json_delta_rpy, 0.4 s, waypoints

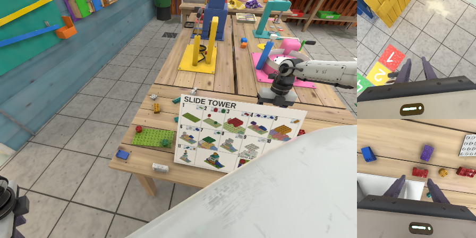R 317 -585 77, -16 14 -98, -65 -76 0, 76. L 372 355 89, -2 39 -92, 100 4 0, 37. Base. Head -29 50. Camera 137 -37 610, 56 -31 -77, -48 -88 0

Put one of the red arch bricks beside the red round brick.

{"right": {"position": {"x": -6.2, "y": -9.3, "z": -24.9}, "rotation": {"roll": 0.0, "pitch": 0.0, "yaw": -2.0}}, "left": {"position": {"x": 0.1, "y": 0.1, "z": -0.2}, "rotation": {"roll": 0.2, "pitch": 0.0, "yaw": 0.0}}, "base": {"forward": -0.2, "left": 0.0, "turn_left": 0.0}}
